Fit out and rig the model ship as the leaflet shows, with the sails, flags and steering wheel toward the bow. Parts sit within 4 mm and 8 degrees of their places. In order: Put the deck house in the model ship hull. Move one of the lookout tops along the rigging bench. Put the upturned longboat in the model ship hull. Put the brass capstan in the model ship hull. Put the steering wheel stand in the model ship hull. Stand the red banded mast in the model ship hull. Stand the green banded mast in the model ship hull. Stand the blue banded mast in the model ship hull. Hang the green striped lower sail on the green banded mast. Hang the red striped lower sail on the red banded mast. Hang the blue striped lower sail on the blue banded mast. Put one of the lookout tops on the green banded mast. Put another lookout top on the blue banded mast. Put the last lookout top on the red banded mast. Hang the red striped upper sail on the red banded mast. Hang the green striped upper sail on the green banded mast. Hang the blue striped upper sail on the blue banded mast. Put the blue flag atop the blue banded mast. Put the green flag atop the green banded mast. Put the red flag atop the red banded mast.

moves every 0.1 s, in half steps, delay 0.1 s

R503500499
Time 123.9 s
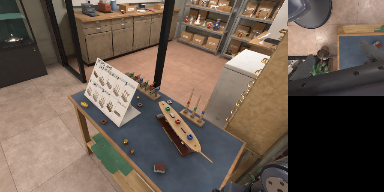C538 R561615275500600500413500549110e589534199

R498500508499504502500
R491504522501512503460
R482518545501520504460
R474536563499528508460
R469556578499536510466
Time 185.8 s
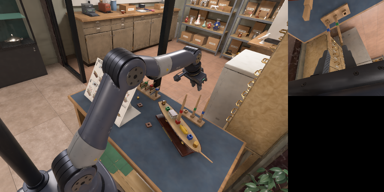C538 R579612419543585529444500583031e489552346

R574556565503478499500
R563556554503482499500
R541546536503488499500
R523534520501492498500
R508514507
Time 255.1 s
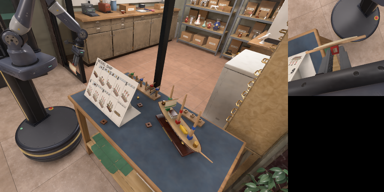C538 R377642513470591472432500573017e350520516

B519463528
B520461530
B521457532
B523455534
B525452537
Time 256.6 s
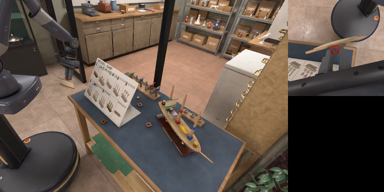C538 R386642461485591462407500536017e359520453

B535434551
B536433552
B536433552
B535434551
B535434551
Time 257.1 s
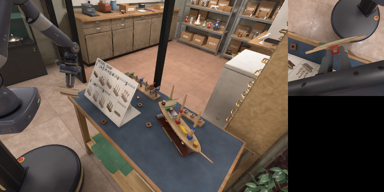C538 R397642440493591460402500517017e372520428

B535434551
B534435550
B533437548
B533438548
B532439547
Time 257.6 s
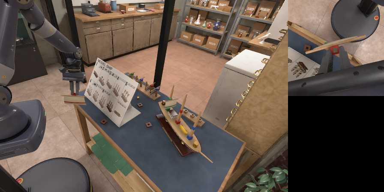C538 R411642423501591459400500498017e389520406

B531441546
B530442544
B529445542
B528446541
B527449539
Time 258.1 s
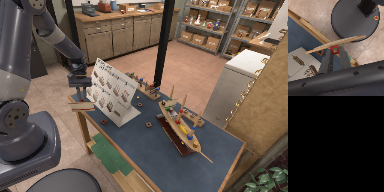C538 R426642410507591460402500482017e408520389

B525452537
B523455535
B521458533
B520461530
B518464527
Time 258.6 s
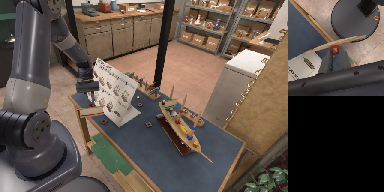C538 R440642402513591461405500469017e425520378

B516467525
B514471522
B513475519
B511479516
B509482513
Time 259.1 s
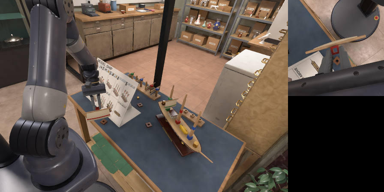C538 R449642397516591463408500461017e437520372

B506486511
B504490508
B503494505
hold
hold
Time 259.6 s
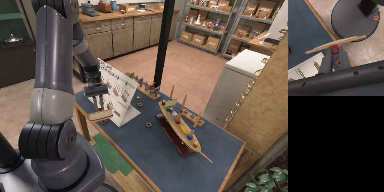C538 R452642396517591463409500458017e442520370

hold
hold
R503496497
R509480492
R519460487
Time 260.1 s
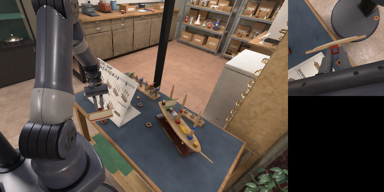C538 R452642396517591463409500458017e442520370

R538436480
R556418476
R572408472
R580406473
R589408478
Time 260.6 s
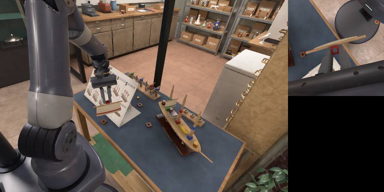C538 R466622390517592464409500458017e446511355

R595410484
R600414488498502499500
R603422493
R609426499
R612432504501500498500
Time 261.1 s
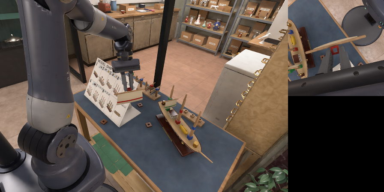C538 R492599387516591463409499459017e452507342

R614440511
R619446515
R620454519
R622462524
R623472529
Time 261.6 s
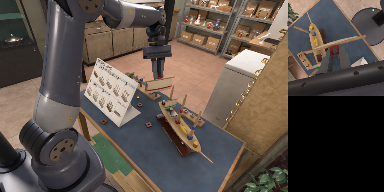C538 R524584391516592463409499459017e463511347

R624484531
R622502532501502498500
R619520536
R608548536
R593572532
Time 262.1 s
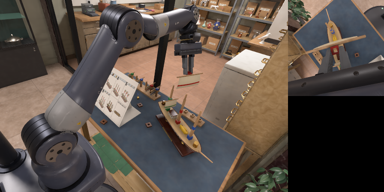C538 R557583401516592463408500460017e486529362

R566588523
R539594515
R516574509
R503550503
R498524499
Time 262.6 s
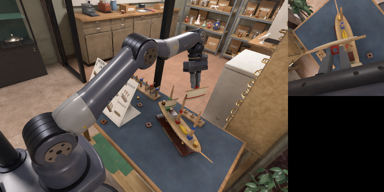C538 R570604406516591463408500460017e499548370

hold
hold
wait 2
R498500499
hold
hold
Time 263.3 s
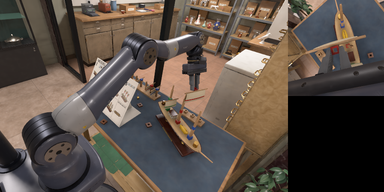C538 R570606406516591463408500460017e499548371

hold
R493498496
R487500494
R485500495
R483500495
R483500493
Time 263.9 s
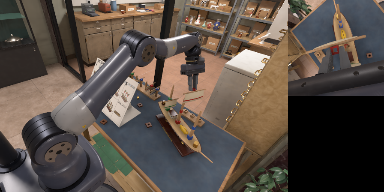C538 R568607406517591463408500460017e498546370

R482500492
R483500493
R483500493
R483502493
R483502493
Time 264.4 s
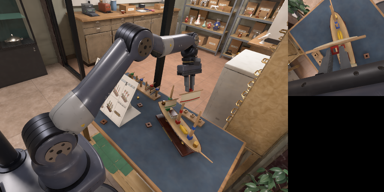C538 R563607404517591463408500460017e494541368

R485504493
R487504494
R492506498
R496510499
R499512497
